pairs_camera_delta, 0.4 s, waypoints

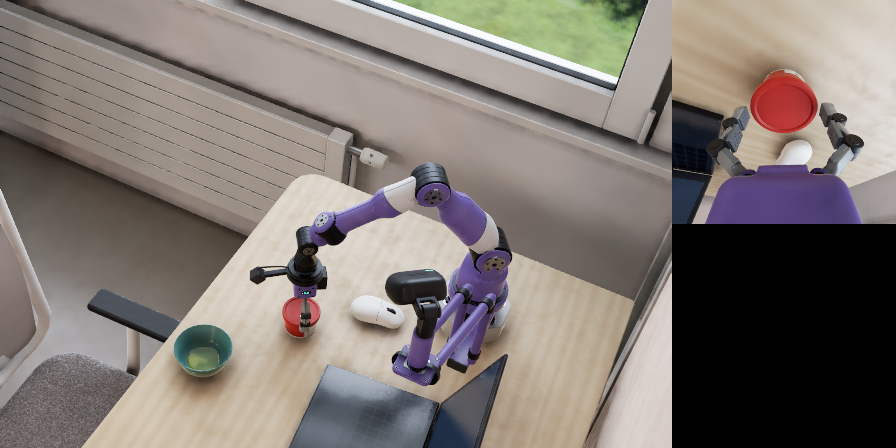R -69 175 1912, -7 69 72, -13 -73 67, 82. Camera 2300, 8 -69 -72

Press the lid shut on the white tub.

position x=+3 y=-29 z=-30
